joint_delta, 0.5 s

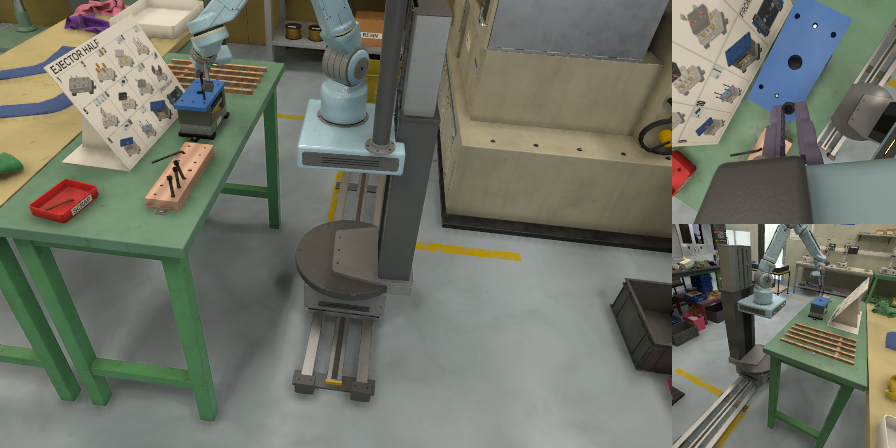R joints -54 21 -21 119 -57 57 102, 464 151 1028, 36 -50 -79, -81 -59 0, 11. Torso joints 514. Base. Camera 17 1475 1597, 2 -78 -63, -100 -7 4

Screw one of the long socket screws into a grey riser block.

R498507499507497485521489 B500500500
